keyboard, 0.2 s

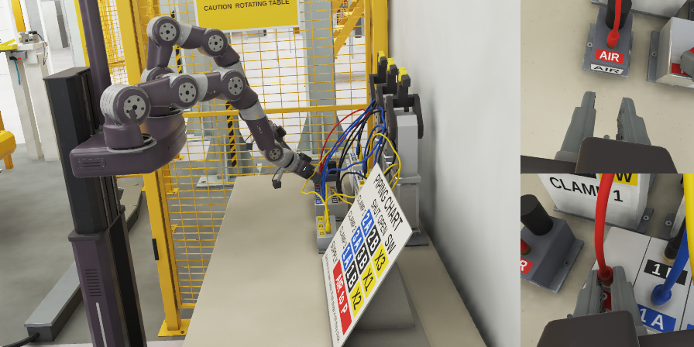R 149 627 1785, 70 63 34, 45 -1 -90, 13. L 63 578 1912, 60 80 -5, -7 -1 -100, 25. Base. Camera 702, -3 31 95, 100 8 0

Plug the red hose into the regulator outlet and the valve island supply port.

R> z14
